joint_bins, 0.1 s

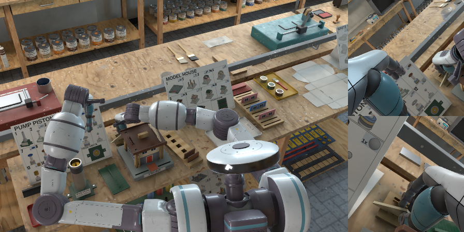R joints 125 -11 -92 64 60 -69 63, 798 394 56, 0 0 -100, 94 33 0, 9, tips 21 43 153, 34 73 154, 9 73 155. L joints 101 79 -32 104 80 -91 20, 661 541 303, 0 0 -100, -100 0 0, 119, tips 22 14 152, 30 -130 154, 6 -130 154. Torso joints 336. Camera -663 388 1449, 74 -14 -66, -16 -99 3

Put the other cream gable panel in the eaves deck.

128 128 128 128 128 128 128 2 128 129 128 128 126 128 128 127 128 128 128 128 128 128 128 128 255 128 128 128 128 128 128 128 128 128 128
